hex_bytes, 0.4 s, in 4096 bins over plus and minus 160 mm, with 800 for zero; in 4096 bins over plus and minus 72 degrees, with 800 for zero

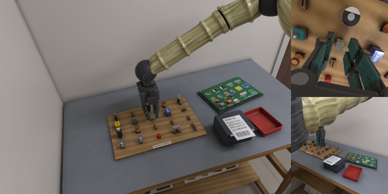R -40 714 713, 1 100 0, 97 -1 25, 29. Base. Camera 766, -6 65 75, 100 9 0

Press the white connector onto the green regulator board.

80180586B800800800F03800800800
